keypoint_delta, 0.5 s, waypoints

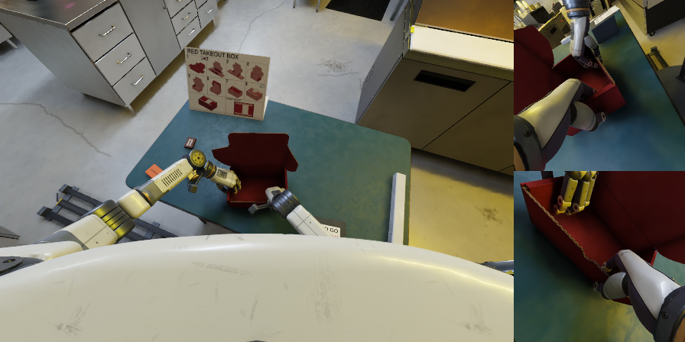R 62 794 256, 3 98 -18, -19 18 96, 0, tips 15 39 124, 20 53 126, 5 51 123, -12 46 120, -27 51 109. L -114 784 311, 7 99 -15, -99 8 8, 3, tips 16 -38 123, 24 -56 125, 4 -56 123, -12 -59 120, -27 -58 109. Base. Head 0 62. Camera 1563, 0 88 47, 100 0 0

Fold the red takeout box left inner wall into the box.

R501506499501500497501500497t500526488i499486494m500498499r501496497l500500500 L528507496452494505443503504t503469484i496521490m500504498r500502499l500500500 B500500500
